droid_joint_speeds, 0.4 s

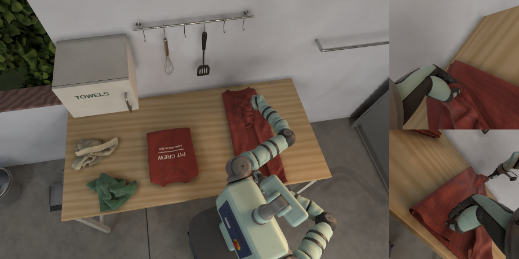R joints 89 0 -91 104 59 -67 78, 227 220 834, 0 0 -100, 23 97 0, 6, tips 13 31 103, 17 48 104, 3 51 105. L joints 93 24 123 86 -51 -50 -26, 443 653 870, 0 0 -100, -40 -92 0, 0, tips 13 -38 101, 17 -49 105, 3 -47 103. Torso joints 222. Base. Camera -269 -76 2335, 18 43 -89, 92 -38 0

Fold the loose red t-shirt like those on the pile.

[-0.08, -0.02, -0.07, -0.07, -0.10, 0.06, -0.03, 1.00, 0.003, 0.021, -0.010, -0.002, -0.013, -0.004, 0.000, -0.012, -0.003, 0.13, 0.04, -0.07, 0.23, 0.07, -0.17, -0.17, 1.00, 0.000, 0.000, 0.000, 0.000, 0.000, 0.000, 0.000, 0.000, 0.000, 0.000, 0.000, 0.000, 0.000]
